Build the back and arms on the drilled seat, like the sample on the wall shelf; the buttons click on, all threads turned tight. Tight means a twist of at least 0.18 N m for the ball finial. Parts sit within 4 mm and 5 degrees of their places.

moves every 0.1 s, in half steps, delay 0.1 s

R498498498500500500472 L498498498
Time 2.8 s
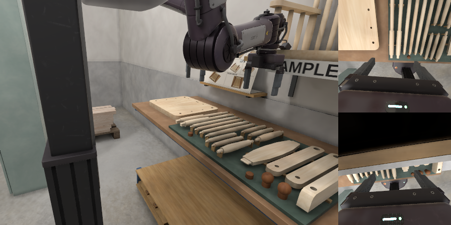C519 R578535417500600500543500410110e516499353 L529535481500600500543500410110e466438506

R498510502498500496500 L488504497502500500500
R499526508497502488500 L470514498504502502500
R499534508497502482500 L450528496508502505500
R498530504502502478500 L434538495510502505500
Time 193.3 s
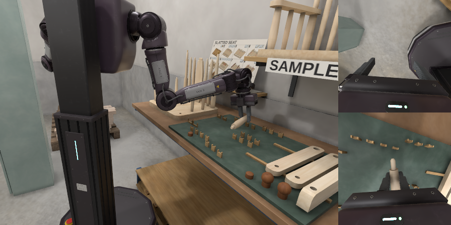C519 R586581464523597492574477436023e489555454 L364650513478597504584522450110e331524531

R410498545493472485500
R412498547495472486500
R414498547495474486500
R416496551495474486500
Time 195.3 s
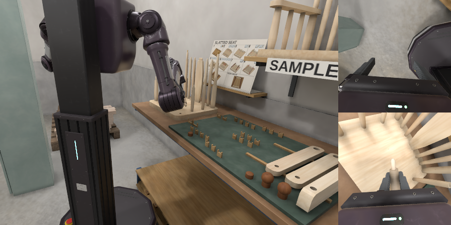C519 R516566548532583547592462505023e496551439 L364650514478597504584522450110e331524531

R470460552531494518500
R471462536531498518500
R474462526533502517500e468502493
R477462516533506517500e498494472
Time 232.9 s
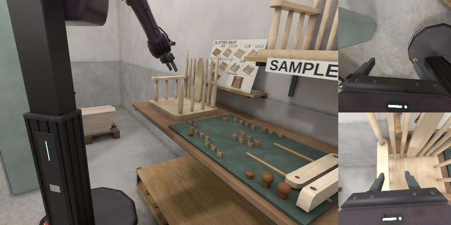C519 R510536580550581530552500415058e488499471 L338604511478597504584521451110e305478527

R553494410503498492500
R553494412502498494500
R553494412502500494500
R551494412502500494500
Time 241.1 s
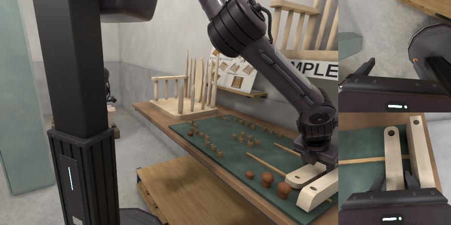C519 R623593382548584525547500412058e529490355 L404604480479597510570522432110e376478505

R498498500500500500460
R498498500500500500460
hold
hold
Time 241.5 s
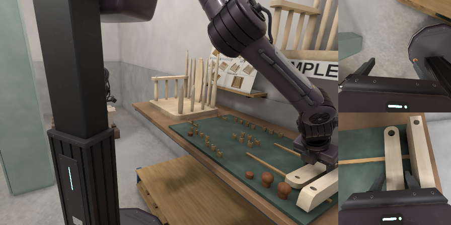C519 R623593383548584525547500412047e529490355 L404604480479597510570522432110e376478505

R498498500500500500460
R498494500500500500490
R498476500500500500490
R496456500500500498490
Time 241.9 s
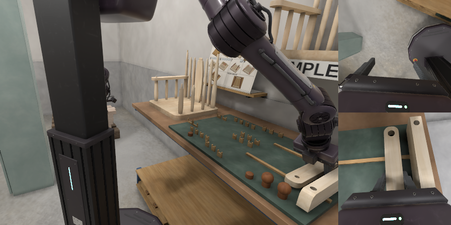C519 R623591383548584525547500412045e528489353 L404604480479597510570522432110e376478505

R492442505
R483438515
R474444530502500498500
R460454545
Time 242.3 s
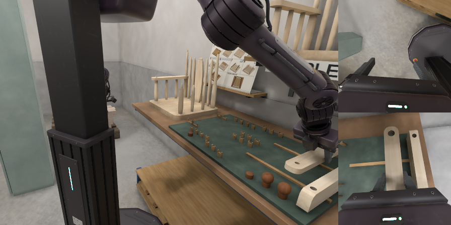C519 R619579386548584525547499412045e522486347 L404604480479597510570522432110e376478505

R451456560504500498500
R442456572e459496485
R438454575504500498500
R436454577504500496500
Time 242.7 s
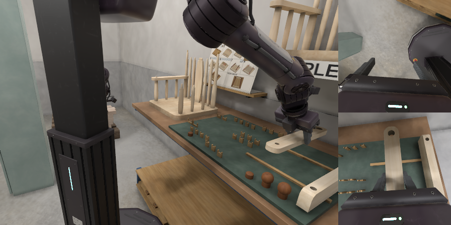C519 R608569401549583527547501412045e513485344 L404604480479597510570522432110e376478505

R438452575
R440452575502498498500
R446450578504498496500
R448448578504500496500e486506503
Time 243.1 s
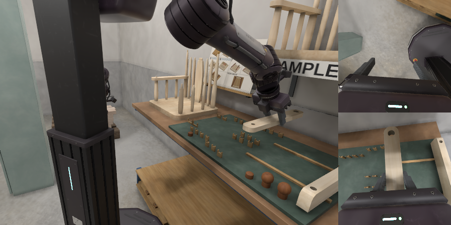C519 R595559418551581529547502412045e506486344 L404604480479597510570522432110e376478505

R450444578504500496500
R452444576
R454442577504500496500
R456440577504498496500
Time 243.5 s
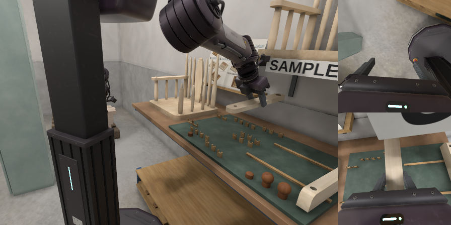C519 R585547436553579531547503412045e505489346 L404604480479597510570522432110e376478505

R458440577504498496500
R460438579e551510518
R462436579504500496500e574506524
R464436577504498496500
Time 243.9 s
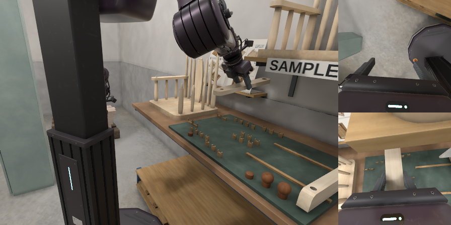C519 R576533453555577533548504412045e515491350 L404604480479597510570522432110e376478505

R462438577502498496500
R460438579
R462440579502498498500
R462442579502498500500
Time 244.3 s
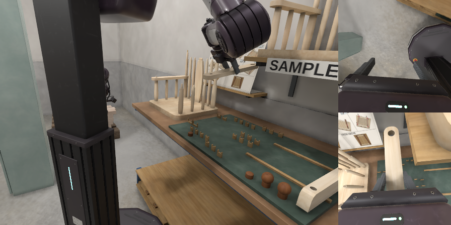C519 R568520471556575534548504413045e538490363 L404604480479597510570522432110e376478505

R458442579502498502500
R455444581500498504500
R455446583500498504500
R455448585500498506500
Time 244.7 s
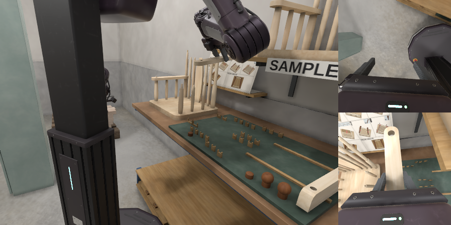C519 R559509489554577534549505413045e545495386 L404604480479597510570522432110e376478505

R453452585497498510500
R451454584497498510500
R451456584497498512500
R453460583495496514500
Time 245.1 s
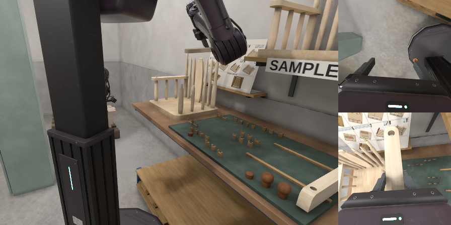C519 R549499508548582532549506413045e540497412 L404604480479597510570522432110e376478505

R456464579495496512500
R462468569495498510500
R478482554497498508500
R493498542500498506500
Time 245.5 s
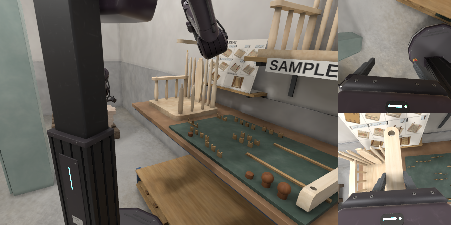C519 R541494524540587530551506414045e533494432 L404604480479597509570521432110e376478505

R508510527
R515516515500500502500
R513512507
hold
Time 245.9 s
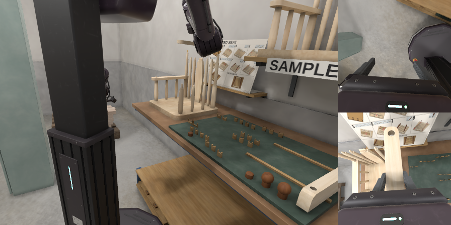C519 R543497529538588529551507414045e531493435 L404604480479597510570521432110e376478505

hold
hold
hold
hold
R500498496
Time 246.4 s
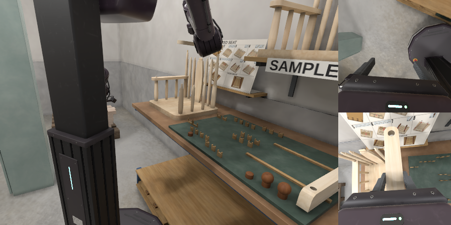C519 R543497529538587530551507414045e531493435 L404604480479597510570521432110e376478505

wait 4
R502496494
hold
hold
hold
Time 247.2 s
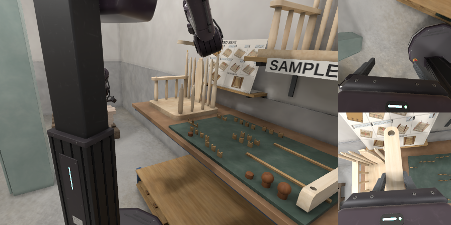C519 R544496529538587530551507414045e532493434 L404604480479597510570521432110e376478505

R504512498502500504500
R508524499503500508500
R508534495503500510500
R508534495503500508500
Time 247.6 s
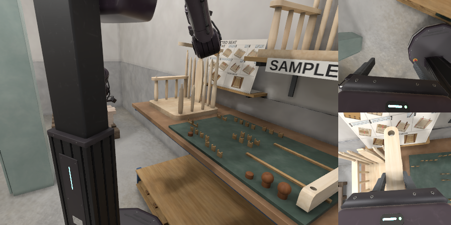C519 R545501529534589531550511414045e529496432 L404604480479597510570521432110e376478505

R508534495502500506500
R508530495502500504500
R508524495502500504500
R504522494
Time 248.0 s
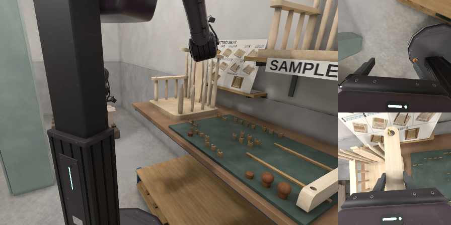C519 R547508529530590532550514414045e526499429 L404604480479597510570521432110e376478505

R502518496
R500518496
R500514496500500502500
R500510496502500504500
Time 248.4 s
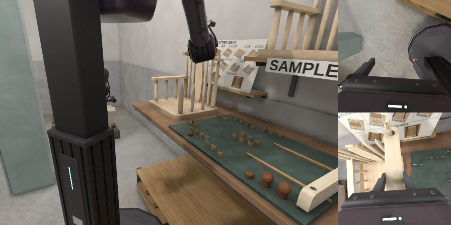C519 R547513528530590532550514414045e525500428 L404604480479597510570521432110e376478505

R500498496501498508500
R500490496501498512500
R502490496501498514500
R500494496501498510500
